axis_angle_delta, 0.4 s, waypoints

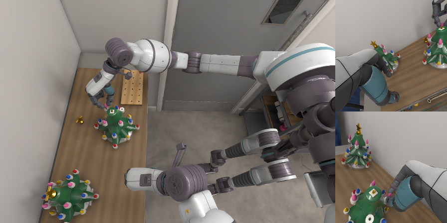R 769 -259 235, -6 19 -98, 95 31 0, 0, tips 21 42 152, 25 71 154, 9 56 79. L 621 82 275, 0 -7 -100, -100 9 0, 30, tips 22 -23 153, 22 -93 155, 9 -54 93. Base. Camera 614 178 995, -14 -44 -88, -99 12 10

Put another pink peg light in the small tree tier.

right position: 0.0 -0.2 -0.5; gripper: 0.0; thumb: 0.1 0.9 -0.2; index: 0.1 -0.9 -0.3; middle: 0.0 -0.1 0.1
left position: 0.0 0.0 0.0; gripper: 3.0; thumb: 0.0 0.1 0.0; index: 0.0 0.0 0.0; middle: 0.0 0.0 0.0
base: 0.0 0.0 0.0
